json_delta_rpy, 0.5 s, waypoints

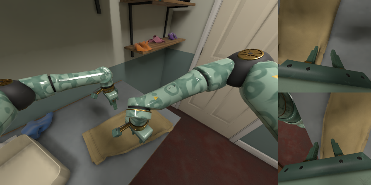R 354 7 121, 5 4 -100, 73 68 6, 42. L 547 161 116, -6 -6 -100, 77 63 -9, 42. Base. Head 0 40. Camera 155 0 554, 77 0 -64, 0 -100 0

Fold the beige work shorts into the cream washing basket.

{"right": {"position": {"x": 2.5, "y": 8.1, "z": -101.5}, "rotation": {"roll": 1.5, "pitch": -0.9, "yaw": -7.5}}, "left": {"position": {"x": -0.6, "y": -4.3, "z": -93.9}, "rotation": {"roll": -0.4, "pitch": 0.1, "yaw": -2.7}}, "base": {"forward": 0.0, "left": 0.3, "turn_left": 0.0}}
